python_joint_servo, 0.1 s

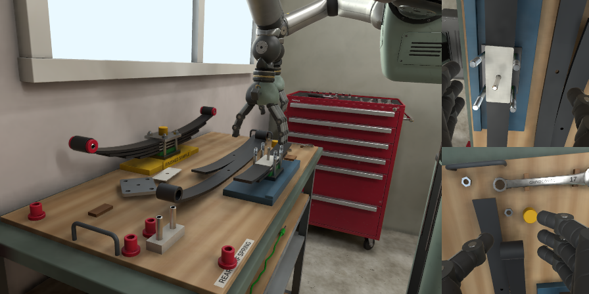R joints 113 46 -130 110 -67 6 -30, 488 -302 154, -2 -7 -100, -100 1 2, 50, tips 0 -34 145, 23 33 147, 0 33 147, -23 33 147. L joints 103 25 -115 122 -71 1 4, 407 111 146, -1 5 -100, 100 0 -1, 121, tips 0 70 145, 23 -68 147, 0 -68 147, -23 -68 147. Torso joints 807. Base. Camera 150 967 343, 39 -89 -26, -91 -41 5
right.servo_j([1.977, 0.804, -2.268, 1.916, -1.175, 0.110, -0.530])
right.gripper.move(0.050)
right.move_thumb(0.000, -0.034, 0.145)
right.move_index(0.023, 0.033, 0.147)
right.move_middle(0.000, 0.033, 0.147)
right.move_ring(-0.023, 0.033, 0.147)
left.servo_j([1.802, 0.439, -2.000, 2.123, -1.231, 0.022, 0.068])
left.gripper.move(0.121)
left.move_thumb(0.000, 0.070, 0.145)
left.move_index(0.023, -0.068, 0.147)
left.move_middle(0.000, -0.068, 0.147)
left.move_ring(-0.023, -0.068, 0.147)
torso.move(0.807)
base.move(0.000, 0.000, 0.000)

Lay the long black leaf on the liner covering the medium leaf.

right.servo_j([1.846, 0.696, -2.233, 1.754, -1.182, 0.072, -0.558])
right.move_thumb(0.000, -0.036, 0.145)
right.move_index(0.023, 0.033, 0.146)
right.move_ring(-0.023, 0.033, 0.148)
left.servo_j([1.845, 0.431, -2.055, 1.992, -1.228, 0.090, -0.062])
left.gripper.move(0.103)
left.move_thumb(0.000, 0.060, 0.145)
left.move_index(0.023, -0.058, 0.147)
left.move_middle(0.000, -0.058, 0.147)
left.move_ring(-0.023, -0.058, 0.147)
torso.move(0.805)
